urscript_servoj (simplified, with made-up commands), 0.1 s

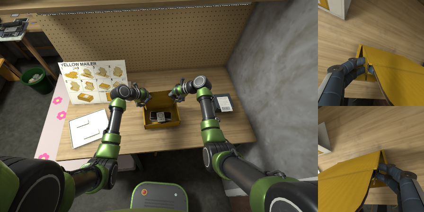R joints -6 21 73 53 -80 89, 637 -46 181, 19 24 -95, 2 -97 -24, 0, tips 0 3 140, 12 22 146, -12 17 145. L joints -1 8 91 47 -69 105, 601 120 180, 27 -15 -95, 37 -89 24, 0, tips 0 -2 140, 12 -19 146, -12 -18 145. Torso joints 784. Base. Camera 103 5 974, 51 4 -86, 7 -100 0
right: servoj([-0.1010, 0.3705, 1.2746, 0.9310, -1.3974, 1.5557])
right: rq_move(255)
right: set_thumb([0.000, 0.003, 0.140])
right: set_index([0.012, 0.022, 0.146])
right: set_middle([-0.012, 0.017, 0.145])
left: servoj([-0.0109, 0.1349, 1.5964, 0.8191, -1.2056, 1.8370])
left: rq_move(255)
left: set_thumb([0.000, -0.002, 0.140])
left: set_index([0.012, -0.019, 0.146])
left: set_middle([-0.012, -0.018, 0.145])
set_torso([0.784])
set_base([0.000, 0.000, 0.0000])

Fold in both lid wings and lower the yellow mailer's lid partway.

right: servoj([-0.0910, 0.2254, 1.3895, 0.9908, -1.3050, 1.3894])
right: set_thumb([0.000, 0.011, 0.135])
right: set_index([0.012, 0.006, 0.141])
right: set_middle([-0.012, 0.007, 0.141])
left: servoj([-0.0432, 0.0020, 1.6630, 0.8553, -1.0445, 1.6713])
left: set_thumb([0.000, -0.012, 0.136])
left: set_index([0.012, -0.002, 0.140])
left: set_middle([-0.012, -0.007, 0.141])
set_base([0.000, 0.000, -0.0003])
